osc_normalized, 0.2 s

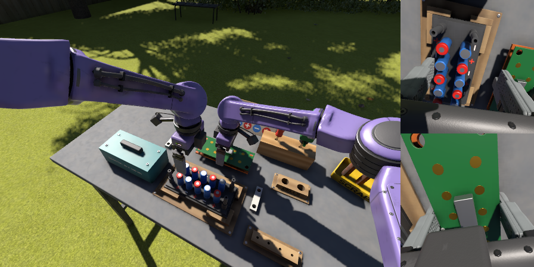R 559 -69 34, 0 0 -100, 91 -41 0, 86. L 462 51 131, 0 0 -100, 91 -41 0, 94. Base. Head 3 45. Camera 131 4 571, 70 3 -71, 5 -100 0

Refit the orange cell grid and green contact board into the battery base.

[-0.118, 0.070, 0.274, 0.000, 0.000, 0.000, -0.69, 0.274, 0.166, -0.008, 0.000, 0.000, 0.000, -1.00, 0.000, 0.000, 0.000, 0.000, 0.000]
